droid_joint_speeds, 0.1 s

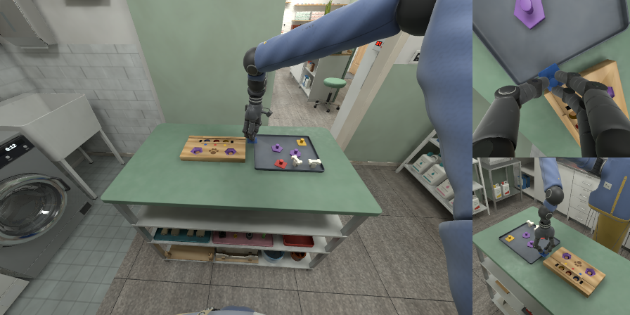R joints 118 14 -127 87 -61 28 14, 859 -43 74, 0 0 -100, -84 53 0, 6, tips 0 -15 176, 15 15 178, -15 12 178. Torso joints 594. Base. Camera 141 1 557, 74 4 -67, 6 -100 0

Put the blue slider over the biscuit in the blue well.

[-0.11, 0.00, 0.03, -0.14, -0.01, 0.12, 0.07, 1.00, 0.000, 0.000, 0.000, 0.000, 0.000, 0.000, 0.000, 0.000, 0.000, 0.001, 0.000, 0.000, 0.00]
